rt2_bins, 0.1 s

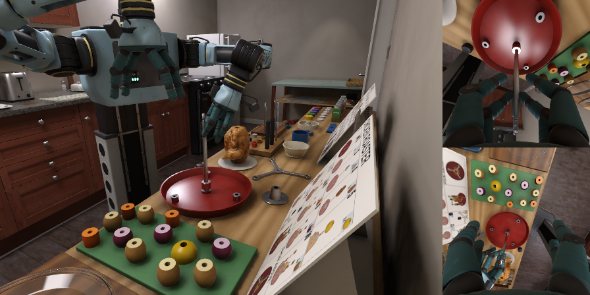R 443 -187 1126, 0 0 -100, -88 -47 0, 112, tips 19 -66 131, 19 66 131, -19 66 131, -19 -66 131. L 426 5 991, -28 -34 -90, 78 -63 0, 29, tips 19 23 131, 19 -22 131, -19 -12 132, -19 11 132. Base. Camera 929 -463 1197, -66 67 -34, 71 70 -2

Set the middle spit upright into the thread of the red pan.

0 128 128 128 128 128 128 0 128 128 128 128 128 128 128 128 128 128 128 128 128 128 128 128 128 128 190 128 128 128 128 128 128 128 128 128 128 128 128 128 128 128
